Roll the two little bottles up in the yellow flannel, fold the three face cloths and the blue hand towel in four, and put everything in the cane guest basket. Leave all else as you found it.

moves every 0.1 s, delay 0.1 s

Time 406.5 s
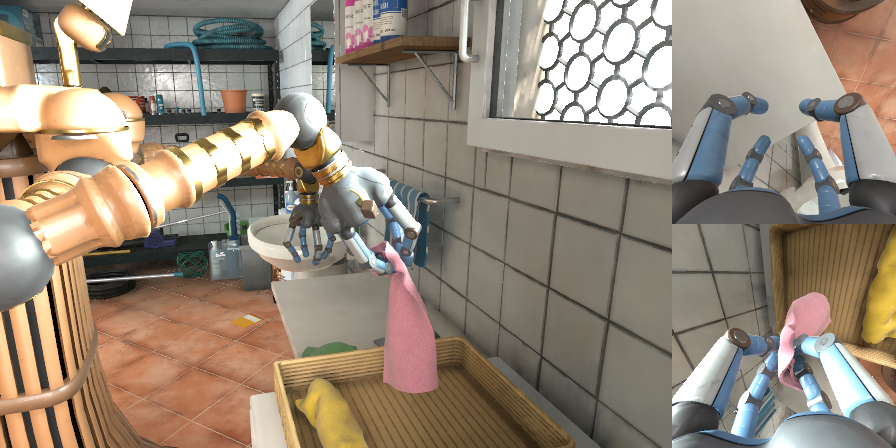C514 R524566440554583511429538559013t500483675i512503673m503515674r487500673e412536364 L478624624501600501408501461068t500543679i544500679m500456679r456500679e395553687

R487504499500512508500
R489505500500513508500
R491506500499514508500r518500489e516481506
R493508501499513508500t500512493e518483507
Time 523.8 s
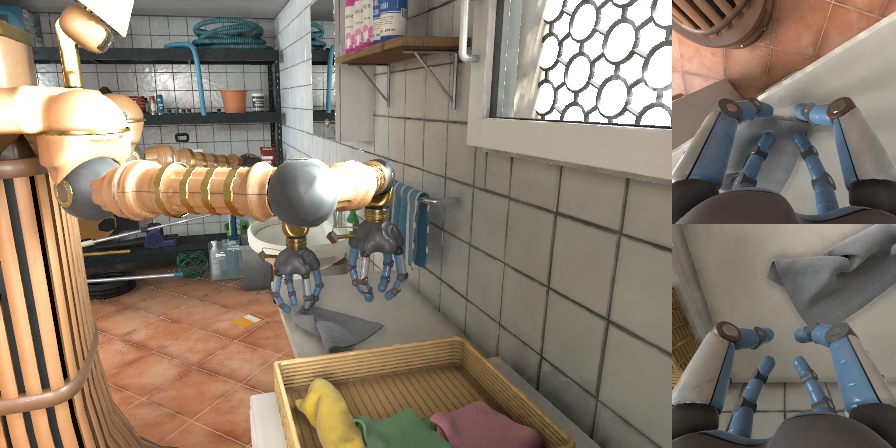C514 R523615526500600500549500587048t500466679i534500679m500534679r466500679e486534429 L471646577500600500453500588048t500534679i534500679m499466679r465500680e422557668

R496515520500485500500e507509518 L499494500
R496516520500485500500e507508519 L499494500500501500500
R496516520500485500500 L500494501500503500500
R497516520501486499500 L502494501500505500500
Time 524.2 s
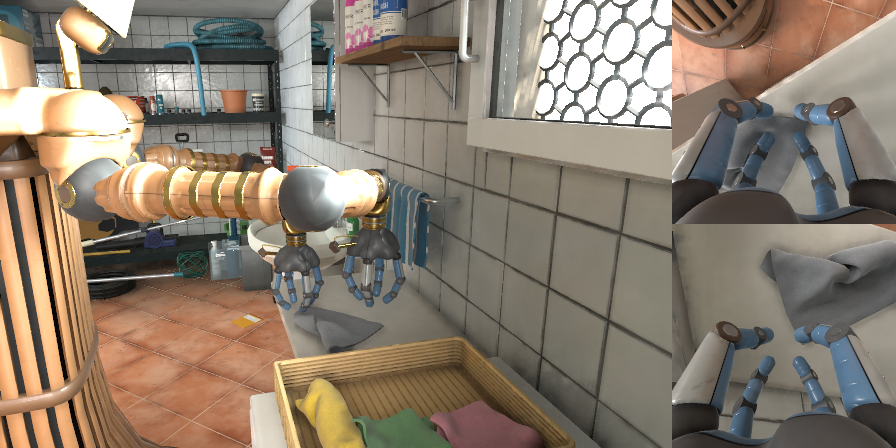C514 R522622534500600500528501596048t500466679i534500679m500534679r466500679e489538437 L471644577500600500454500589048t500534679i534500679m500466679r466500679e423556668

R497518520501487499500 L503496500500506500500
R496518519500487500500 L504496500500506500500
R497519518500487500500 L505497500500506500500
R497519516500488499500e504509519 L505498500500506500500
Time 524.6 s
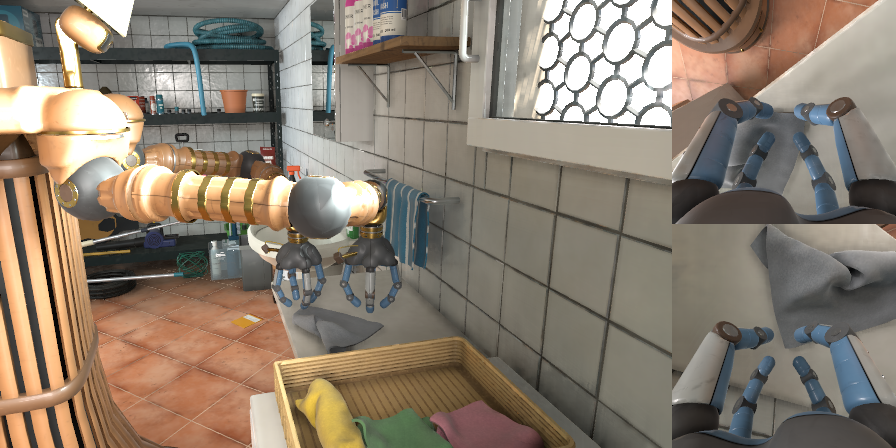C514 R521631544499600500505500600048t500466679i534500679m500534679r466500679e492544447 L473642578500600500463500593048t500534679i534500679m500466679r466500679e424554667

R497519512500490499500 L505499500500506500500
R497516509501492499500 L506499500500505499500
R498512506501495500500 L505500500500504499500e502497499
R499507504500497500500 L503500500500503500500
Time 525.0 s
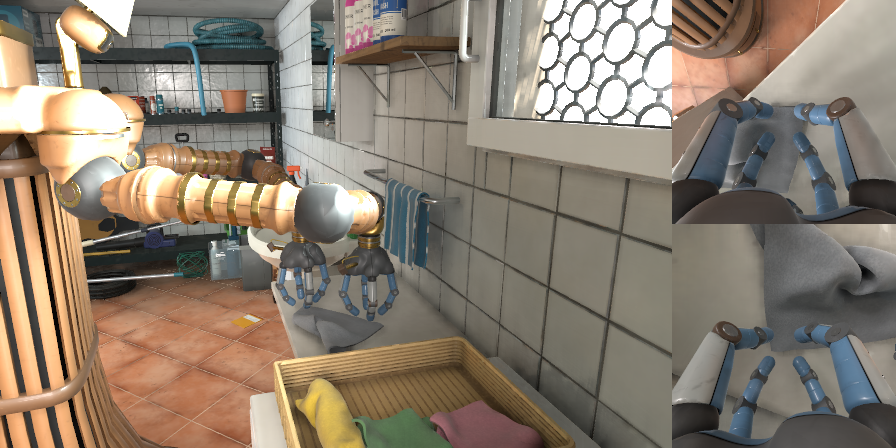C514 R521639549500600500490500600048t500466679i534500679m500534679r466500679e493548451 L476641578500600500470500596048t500534679i534500679m500466679r466500679e425553666

R499503502
hold
L499499500
hold
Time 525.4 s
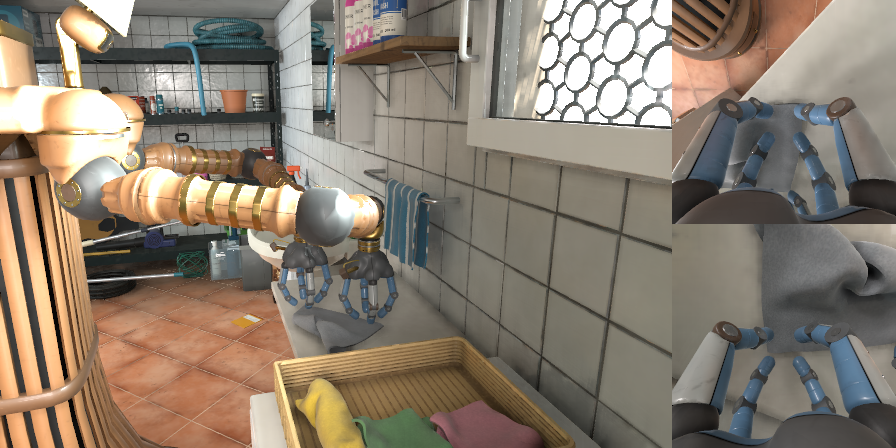C514 R521641550500600500489500599048t500466679i534500679m500534679r466500679e493548452 L476641578500600500472500596048t500534679i534500679m500466679r466500679e425553666

hold
hold
R499500499
L499500499
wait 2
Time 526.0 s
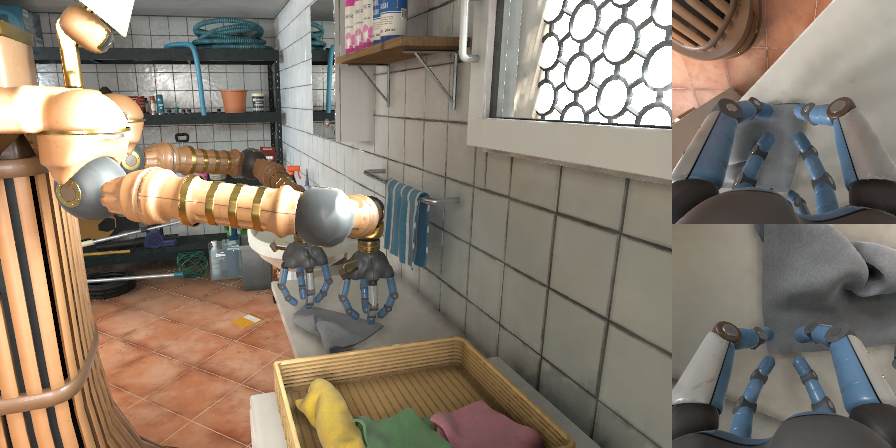C514 R521641550500600500489500599048t500466679i534500679m500534679r466500679e493549452 L476642578500600500472500596048t500534679i534500679m500466679r466500679e425553666

hold
R499501499 L500501500
R500502499 L501502500
R500504499 L501504499
R500506499 L502506499
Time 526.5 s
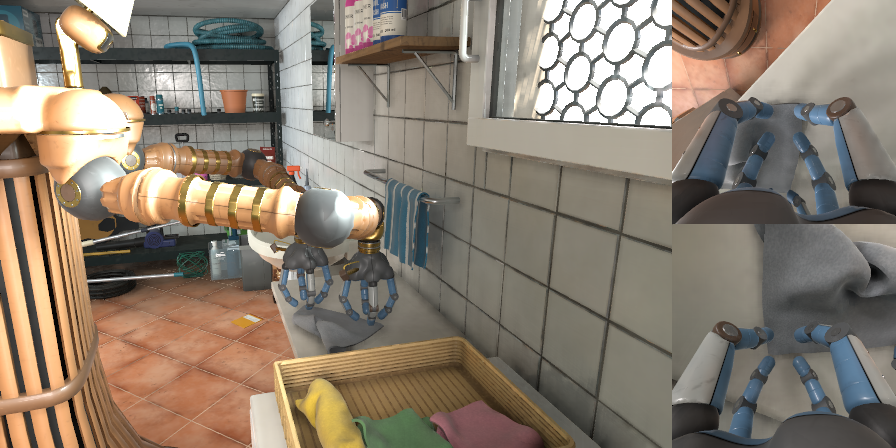C514 R521642550500600500489500599048t500466679i534500679m500534679r466500679e493549452 L477643577500600500472500596048t500534679i534500679m500466679r466500679e425553666

R499508499 L501507500
R499508500 L500507500
R499507500 L499507500
R499505500 L499506500
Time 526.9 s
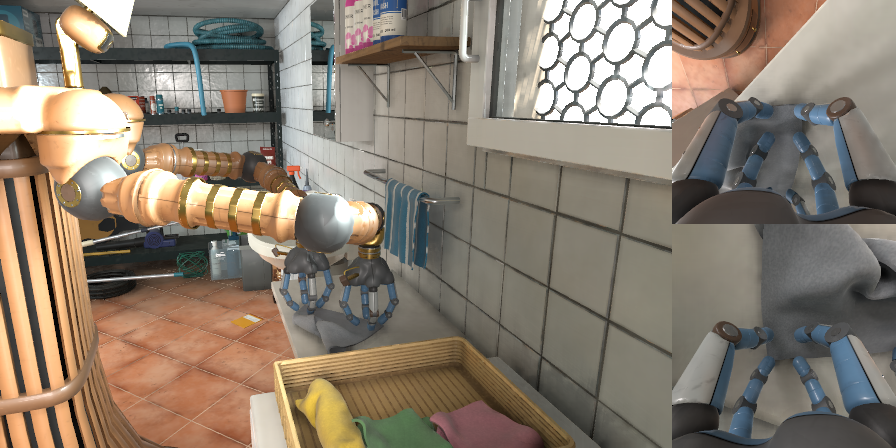C514 R521645550500600500489500599048t500466679i534500679m500534679r466500679e493551452 L478646577500600500472500596048t500534679i534500679m500466679r466500679e425555665

R499504500 L499504500
R499503500 L499503500
hold
hold
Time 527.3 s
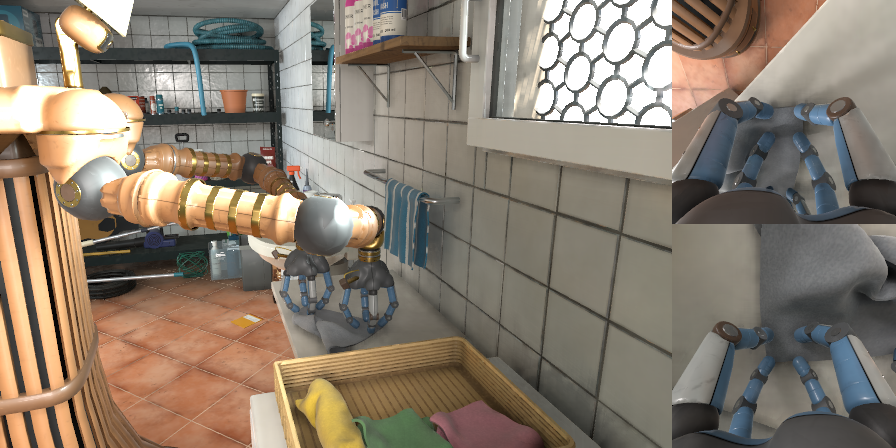C514 R521647550500600500489500599048t500466679i533500679m500534679r466500679e493553452 L478647577500600500472500596047t500534679i534500679m500467679r467500678e425556665

Rt500503499i497500500m500498500r504500499 Lt500497500i498500501m500502501r502500501
Rt500506500i495500500m500496500r506500500 Lt500495500i496500500m500504500r504500500
R500501499m500496500 Lt500495500i495500500m500505500r504500500
R500502499t500505500i495500500m500495500r505500500 Lt500495500i495500500m500505500r505500500
Rt500505500i495500500m500495500r506500500 Lt500495500i496500500m500505500r504500500
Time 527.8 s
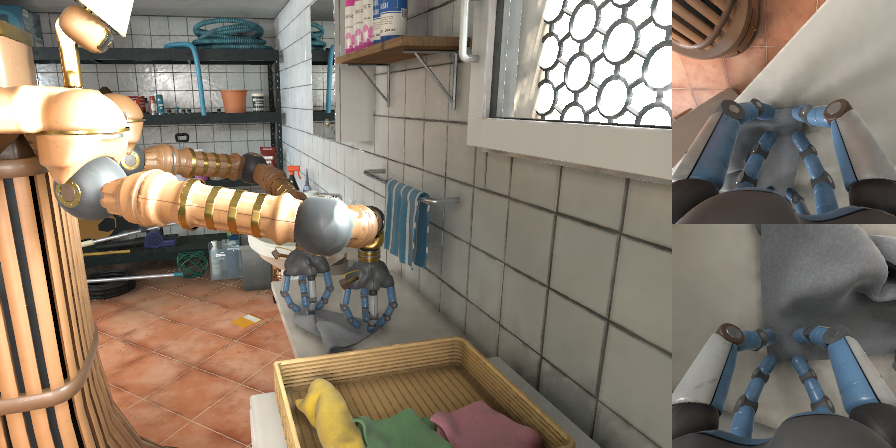C514 R521647549500600500489500599040t500472679i530500679m500531679r472500679e492553452 L478647577500600500472500596038t500529679i530500679m500471679r470500679e425556665

Rt500505500i495500500m500495500r505500500 Lt500495500i496500500m500505500r505500500
Rt500505500i494499500m500494500r505500500 L499503501t500495500i495500500m500506500r505500500
Rt500505500i494499500m499494500r506500500 Lt500495500m500506500r505500500
Rt500505500i493499499m499493499r505500500 Lt500495500i495500500m500503500r506501500
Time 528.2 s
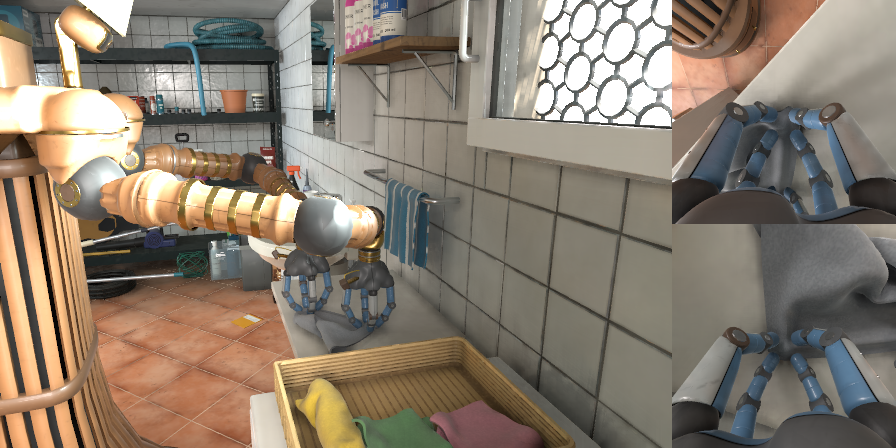C514 R521647550500600500489500599029t500478679i526501680m501526680r477500679e492553452 L478647577500600500472500596028t500522679i525500679m500475680r474499679e425556665

R500503499t500505500i498499499m499493499r506500500 Lt500495500i495500500m501500499r506501499
Rt500505500m499493499r506500500 Lt500495500i495500500r507501499
R500502499t500505500i499499499m499498499r506500499 Lt500494500i495500500r507501499
R500502499t500505500r507500499 Lt500494500i495500500r501502500
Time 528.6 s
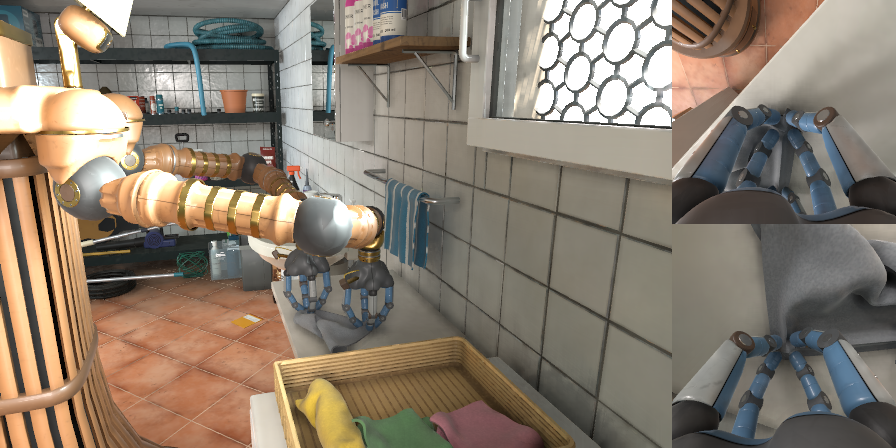C514 R521647550500600500489500599019t500484679i525501680m502523680r483500680e492553452 L478647577501600500472500596022t500516679i519500679m499475679r478498680e425556665

Rt500506499r507500499 Lt500494499i495500500r500502499
Rt500503499i497499499m498496499r504500498 Lt500494499i494501500
Rt500507496i489499496m498489496r511499494 L498502501t500494500i494501500
R500502499500499500500t500512493i482499492m498482492r518499490 Lt500495500i494500500m501500500
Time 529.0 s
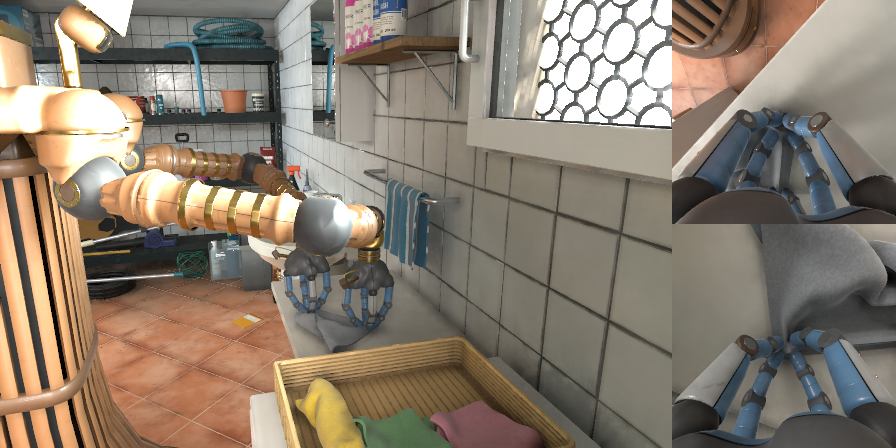C514 R521647550500600500489500599017t500486680i524501680m502522680r484501680e492553452 L478647577500600500472500596015t500509679i514500679m499475679r478498679e425556665

R500502499t500514492i480499490m498480490r521499488 L499503501t500494500i494500499
Rm498484491r521498488 Lt500494500i497501498m501501499
Lt500493495i490501494m501509496r509502496
R500502500 L499503500t500489492i483501490m501516493r516502493
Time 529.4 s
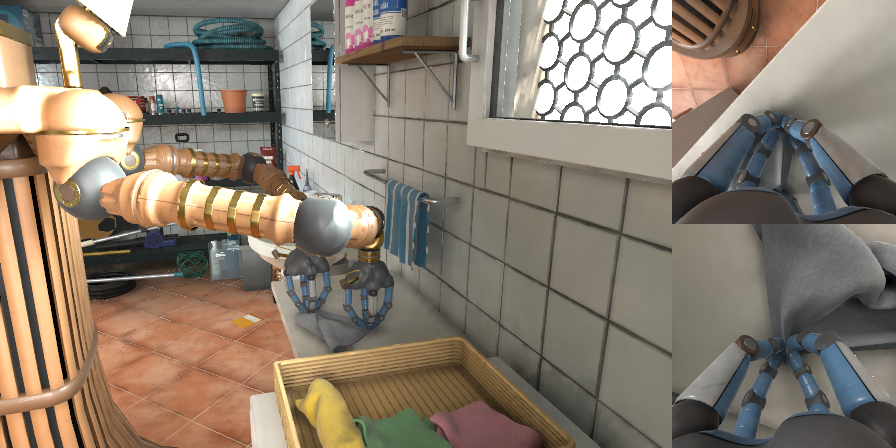C514 R521647550500600500488500599009t500488679i518501677m501516677r486502679e492553452 L478647577500600500472500596012t500505681i512498680m499474679r478498679e425556665

Lt500487490i478502487m501520491r519502490
R499503499 Li479503488m501517492
R499502499 Lt500487492
R498502500 L500502500
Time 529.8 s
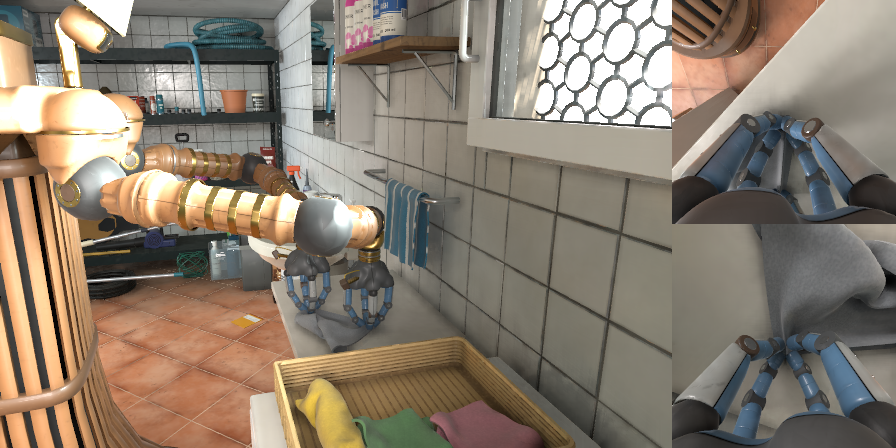C514 R521647550500600500488500599009t500488679i518501677m501516677r486502679e492553452 L478647577500600500472500596007t500505679i511497679m499479678r481499678e425556665

R498502501
R497502501 L501503499
L501502499
R497503501 L501502499
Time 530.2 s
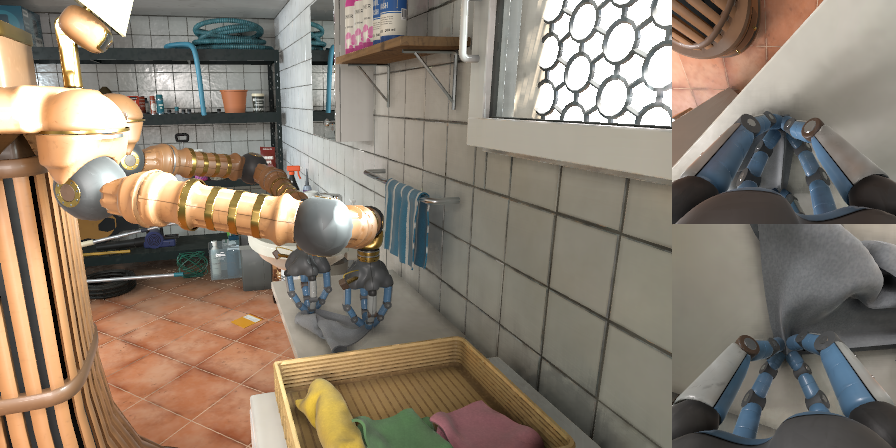C514 R520647550500600500488500599008t500488679i517501677m501516677r486502679e492553452 L478647577500600500472500596006t500505679i511497679m499479678r481499678e426557664

R497503501 L501502499
R497502501 L501502499
R497503501 L501502499
hold
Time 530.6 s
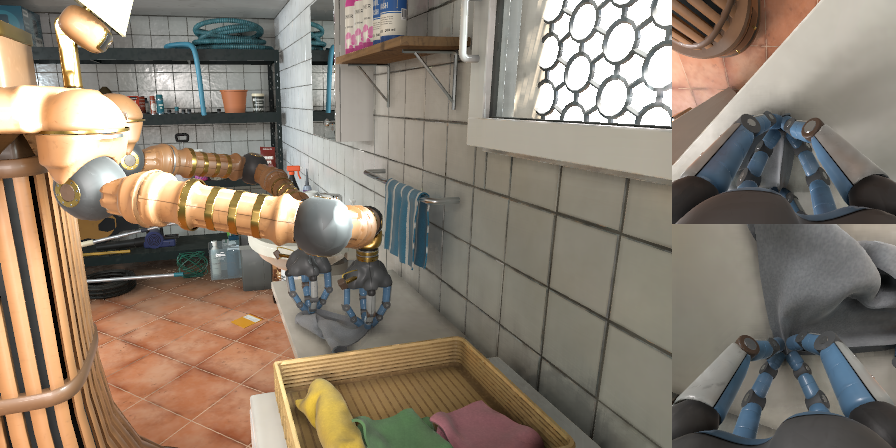C514 R520647550500600500488500599008t500488679i517501677m501516677r486502679e492553452 L479647576500600500472500596006t500505679i511497679m500479678r481499678e426557664

hold
hold
R498498501500501500500 L500497500500501500500
R498492502 L500492501500502500500
R498485502500502500500 L501485503500502499500
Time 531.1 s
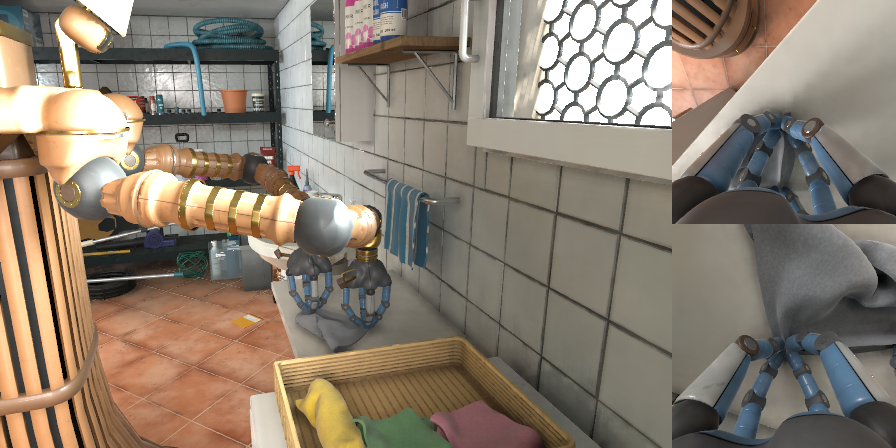C514 R519646551500600500489500599008t500488679i517501677m501516677r486502679e493553452 L480646577499600500474500596006t500505679i511497679m500479678r481499678e426556664

R497478503500503500500 L501478505500502499500
R497474504500503500500 L502475507500503500500
R497474504500504500500e502486504 L503474508500504500500e499485503
R498474504500505500500e502486504 L504475509500505500500e499483503
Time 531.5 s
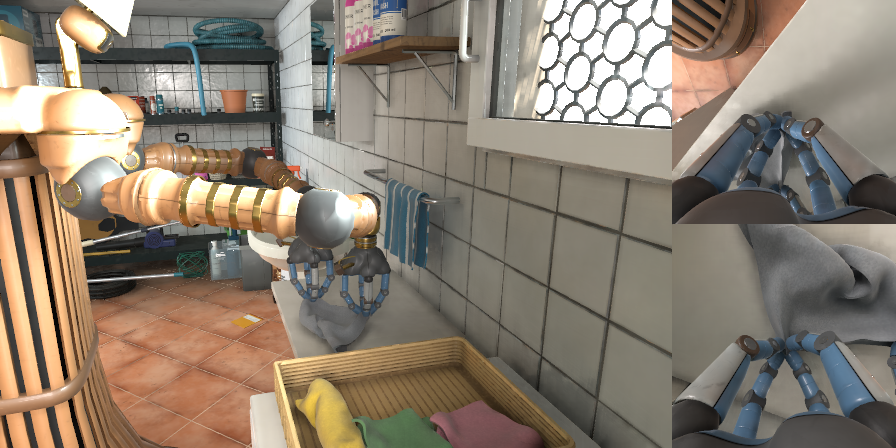C514 R519636552500600500494500600008t500488679i517501677m501516677r486502679e493547452 L481635580500600500478500598006t500505679i511497679m500479678r481499678e425550666

R498475504500506500500e502488504 L506476510500506500500e498486503
R498477504500507500500 L507477512500508500500e497488504
R498477504500508501500 L507477513500508501500e497486504
R498478505500509501500 L508478515500508500500
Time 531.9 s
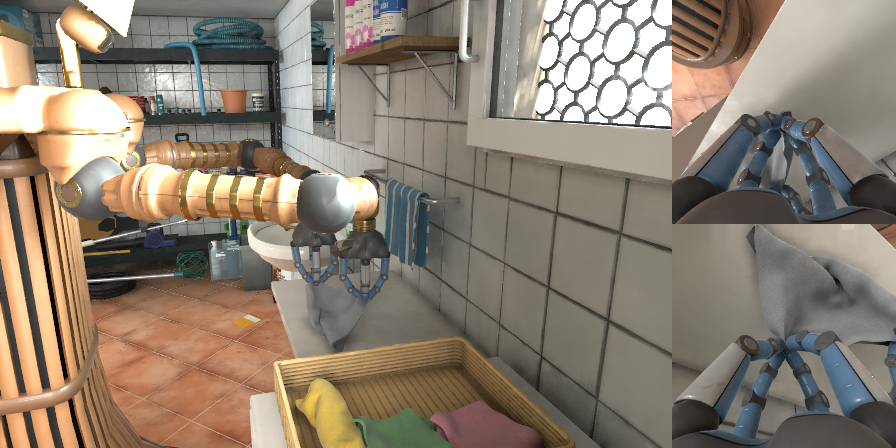C514 R518627554500600500503500600008t500488679i517501677m501516677r486503679e494543453 L484626584500600500488500599006t500505679i511497679m499479678r481500678e424545668

R499478505500509500500 L509479516500509500500
R498478504500509500500 L509479516500509500500
R499479505500509500500 L510478515500509500500
R499479505500508500500e501489508 L510478514500509500500
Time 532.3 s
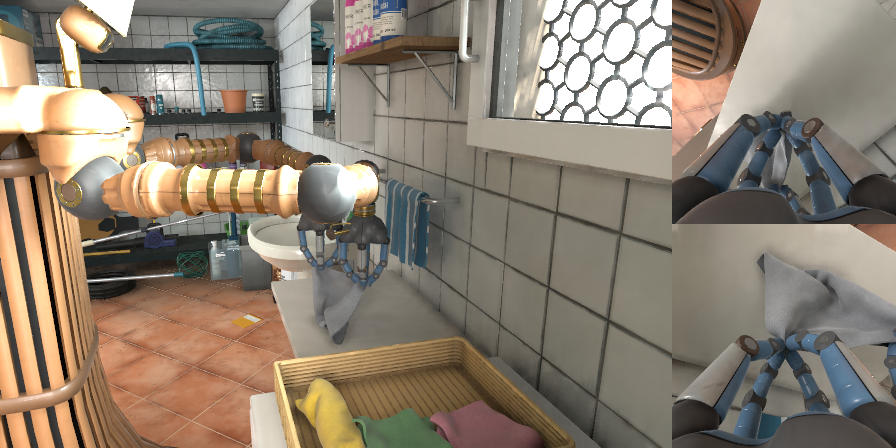C514 R518616557500600500519500598008t500488679i517500677m501515677r486503679e494538455 L489616592500600500503500600006t500505679i511497679m499479678r481500678e421538671

R498479505500508500500 L510479515501508500500
R498478505500509500500 L510479514501509500500e500487499
R498478505500510500500 L510479513500509500500e500487499
R499479505500509500500 L511479513500509500500
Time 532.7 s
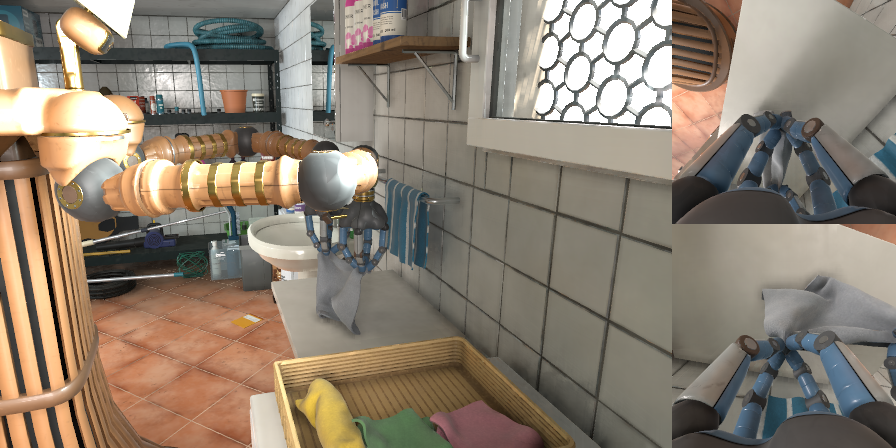C514 R518607559500600500532500595008t500488679i517500677m501515677r486503679e494532457 L494607598500600500517500599005t500505679i511497679m499480678r481500678e420532672

R498479506500509500500 L512479514500509500500
R498480507500509500500e501490511 L512480513500509500500
R499479507500509500500e500486510 L512479514501509499500
R498478506500509500500e500488510 L512478513501509499500
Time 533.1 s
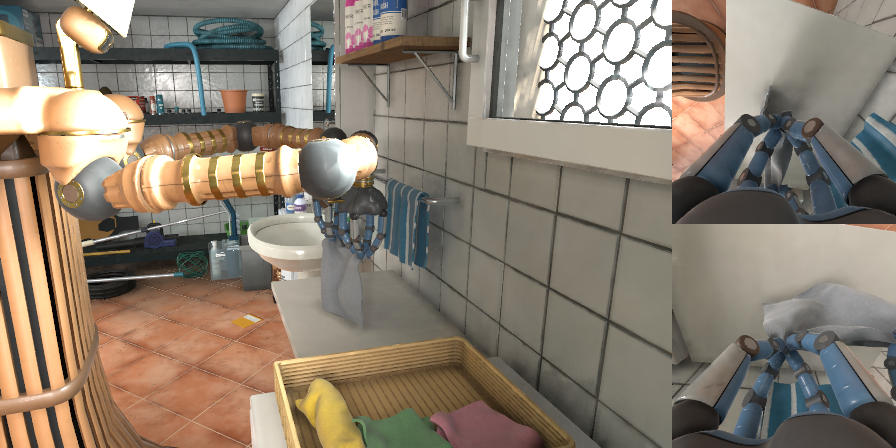C514 R518598562500600500545500589007t500488679i518500677m502515677r487503679e494526460 L499598605500600500531500595005t500505679i511497679m499480677r481500678e419528672

R497479506500509500500 L511479511500509500500
R499480506500508500500 L510480510500507500500
R499484505500506501500 L508484508501506500500
R498488503500504500500 L505488505501505500500
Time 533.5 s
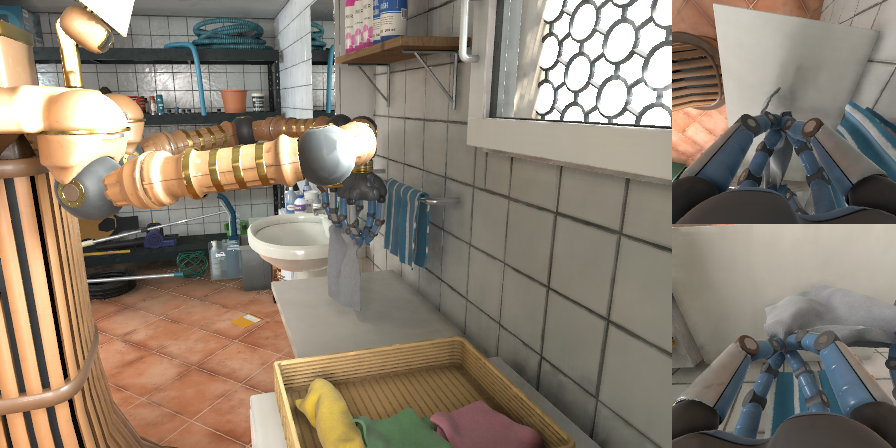C514 R517590565500600500555500584007t500489679i518500677m502515677r487503679e494523462 L504590609500600500540500591005t500505679i511497679m498480677r481501678e420525671

R499492502500503500500 L503491503
R499495501 L501495501500501499500
hold
L499500500500500500500
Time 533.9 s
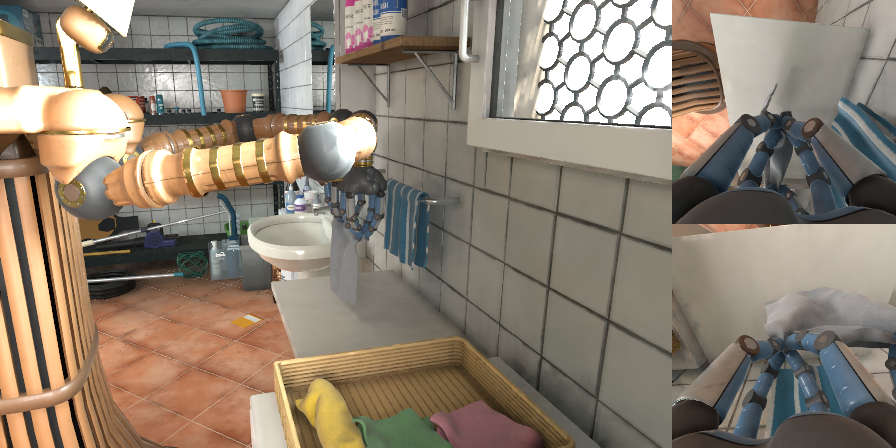C514 R517587566500600500558500582007t500489679i518500677m502515677r487504679e494522464 L505587610500600500544500590005t500505679i511497679m498480677r481501678e420524671

hold
L499499499
hold
hold
